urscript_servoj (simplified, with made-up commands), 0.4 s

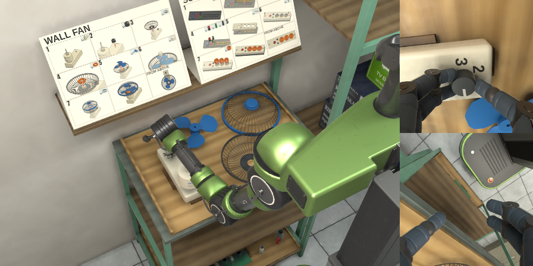R joints -4 -42 143 -12 -68 -139, 260 -201 920, 1 22 -98, -85 52 11, 51, tips 0 -35 145, 12 33 147, -12 33 147. L joints 10 20 86 21 -68 160, 646 269 920, 2 -12 -99, 98 -19 4, 18, tips 0 17 143, 12 -19 144, -12 -18 145. Torso joints 680. Base. Camera -407 675 2354, 57 -29 -77, -47 -88 -1
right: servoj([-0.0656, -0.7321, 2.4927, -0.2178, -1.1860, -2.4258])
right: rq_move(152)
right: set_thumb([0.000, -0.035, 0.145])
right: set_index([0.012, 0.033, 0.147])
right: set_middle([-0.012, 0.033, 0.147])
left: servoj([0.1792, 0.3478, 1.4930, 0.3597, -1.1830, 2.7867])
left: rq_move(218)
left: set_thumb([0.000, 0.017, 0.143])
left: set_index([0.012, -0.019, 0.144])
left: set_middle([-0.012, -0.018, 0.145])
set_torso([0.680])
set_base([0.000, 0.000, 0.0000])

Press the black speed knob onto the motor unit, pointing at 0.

right: servoj([-0.0662, -0.7324, 2.4976, -0.2178, -1.1904, -2.4262])
right: rq_move(151)
right: set_thumb([0.000, -0.035, 0.146])
right: set_index([0.012, 0.034, 0.147])
right: set_middle([-0.012, 0.034, 0.147])
left: servoj([0.1812, 0.3449, 1.5205, 0.3616, -1.2162, 2.7987])
left: rq_move(247)
left: set_thumb([0.000, -0.017, 0.123])
left: set_index([0.012, 0.012, 0.130])
left: set_middle([-0.012, 0.012, 0.131])
set_torso([0.679])
set_base([0.000, 0.000, -0.0001])
